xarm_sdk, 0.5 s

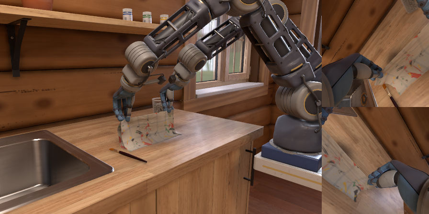R 598 321 99, 0 0 -100, 100 -3 0, 0, tips 12 33 105, 19 43 106, 4 42 106, -11 38 102. L 605 505 99, 0 -1 -100, -100 4 0, 0, tips 12 -33 106, 18 -44 106, 3 -41 107, -11 -38 102. Camera -30 964 292, 70 -68 -20, -70 -72 0
right.set_servo_cartesian([598.3, 320.6, 99.2, -179.9, 0.0, 88.1])
right.set_gripper_position(0)
right.move_thumb(12.3, 33.4, 105.4)
right.move_index(18.8, 42.9, 105.7)
right.move_middle(3.7, 42.4, 105.7)
right.move_ring(-10.6, 37.9, 101.8)
left.set_servo_cartesian([605.0, 504.9, 99.0, 179.8, -0.7, -92.2])
left.set_gripper_position(0)
left.move_thumb(11.9, -33.2, 106.1)
left.move_index(17.7, -44.1, 106.1)
left.move_middle(2.5, -41.5, 106.6)
left.move_ring(-10.6, -38.0, 101.7)

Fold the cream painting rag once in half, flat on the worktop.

right.set_servo_cartesian([679.8, 317.2, 46.0, -180.2, 0.3, 88.1])
right.move_thumb(14.1, 52.1, 97.8)
right.move_index(16.8, 33.1, 101.5)
right.move_middle(4.0, 37.7, 103.0)
right.move_ring(-10.6, 38.3, 101.7)
left.set_servo_cartesian([685.1, 502.0, 45.0, 180.0, -0.5, -92.2])
left.move_thumb(14.1, -55.4, 98.2)
left.move_index(16.3, -31.1, 100.8)
left.move_middle(3.7, -35.4, 103.0)
left.move_ring(-10.6, -38.4, 101.7)
